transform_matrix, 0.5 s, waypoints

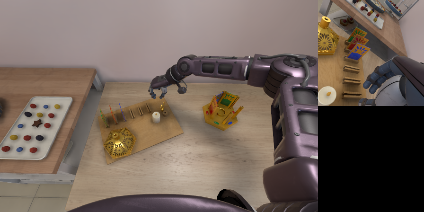R 497 4 153, -2 5 -100, 17 98 4, 15, tips 13 25 105, 20 53 105, 5 54 106, -8 34 55, -18 33 50. Base. Head 0 56. Camera 123 -2 631, 56 0 -83, 0 -100 0
matrix: -0.985 0.173 -0.021 0.497 0.172 0.984 0.049 0.004 0.029 0.044 -0.999 0.153; gripper: 0.015; thumb: 0.013 0.025 0.105; index: 0.020 0.053 0.105; middle: 0.005 0.054 0.106; ring: -0.008 0.034 0.055; little: -0.018 0.033 0.050
base: 0.000 0.000 0.000
head: -0.001 0.976

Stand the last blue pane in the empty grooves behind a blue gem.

matrix: -0.915 -0.401 -0.037 0.471 -0.402 0.914 0.053 0.179 0.012 0.063 -0.998 0.132; index: 0.020 0.054 0.105; little: -0.018 0.034 0.049
